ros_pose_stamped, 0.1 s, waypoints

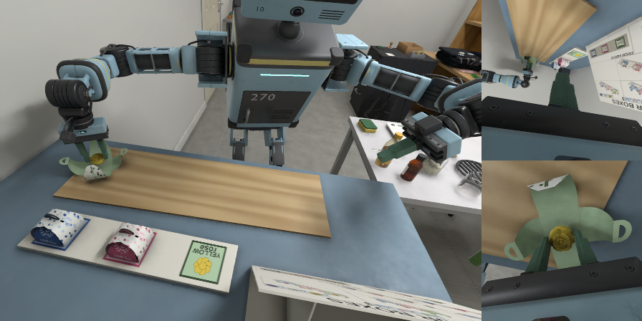R 318 -616 51, -1 0 -100, 26 -97 0, 40. L 560 138 223, 0 -83 -56, 100 -1 1, 0. Base. Camera 923 -263 534, -75 14 -64, 12 99 7
right_pose: {position: {x: 0.3178, y: -0.6158, z: 0.0507}, orientation: {x: -0.992, y: -0.129, z: 0.004, w: 0.001}}
right_gripper: {position: 0.0399}
left_pose: {position: {x: 0.5600, y: 0.1378, z: 0.2233}, orientation: {x: 0.629, y: 0.621, z: -0.328, w: 0.332}}
left_gripper: {position: 0.0000}
base: {forward: 0.0000, left: 0.0000, turn_left: 0.000}

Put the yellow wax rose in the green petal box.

right_pose: {position: {x: 0.3178, y: -0.6176, z: 0.0392}, orientation: {x: -0.992, y: -0.128, z: 0.001, w: -0.002}}
right_gripper: {position: 0.0354}
left_pose: {position: {x: 0.5601, y: 0.1370, z: 0.2232}, orientation: {x: 0.630, y: 0.621, z: -0.328, w: 0.333}}
left_gripper: {position: 0.0004}
base: {forward: -0.0001, left: 0.0001, turn_left: 0.000}
